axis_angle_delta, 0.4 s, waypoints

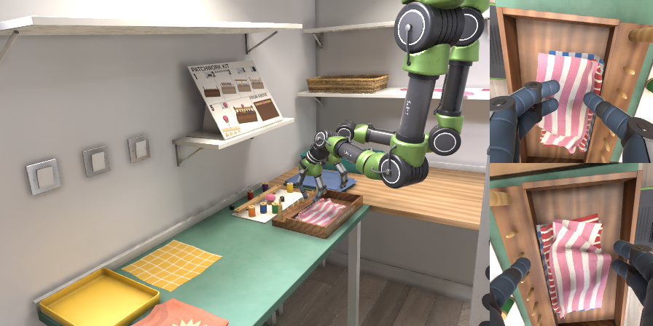R 508 -137 119, -2 -1 -100, -100 0 2, 92, tips 0 -56 145, 12 54 146, -12 54 146. L 508 36 119, 0 0 -100, 100 0 0, 27, tips 0 22 146, 12 -21 146, -12 -22 147. Base. Camera -167 1293 670, 59 -76 -28, -80 -60 -6

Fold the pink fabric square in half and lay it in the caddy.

right position: -0.6 0.3 -0.7; rotation: 0.02 0.99 -0.13 2.9; gripper: 5.8; thumb: 0.0 1.9 0.0; index: 0.0 -1.9 0.0; middle: 0.0 -1.9 0.0
left position: -0.2 -0.1 -0.9; gripper: 2.7; thumb: 0.0 0.0 0.0; index: 0.0 -0.1 0.0; middle: 0.0 0.0 -0.1
base: 0.0 0.0 0.0
